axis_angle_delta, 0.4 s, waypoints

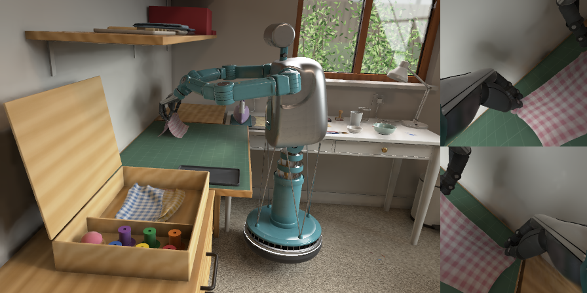R 685 -93 100, 5 0 -100, 100 0 5, 0, tips 14 37 125, 25 47 125, 9 51 126. L 686 92 98, 5 0 -100, -100 0 -5, 0, tips 16 -39 125, 25 -51 126, 8 -52 127. Base. Camera 315 1774 532, 5 -95 -32, -100 -6 4

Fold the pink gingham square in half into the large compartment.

right position: -1.9 -0.1 3.8; rotation: -0.03 -1.00 -0.01 2.2; thumb: 0.3 2.1 -0.8; index: -0.3 -0.8 -0.3; middle: -0.3 -1.0 -0.5
left position: -2.0 0.0 3.8; rotation: -0.03 -1.00 0.01 2.0; thumb: 0.1 -2.0 -0.7; index: -0.4 1.1 -0.4; middle: -0.2 1.0 -0.5
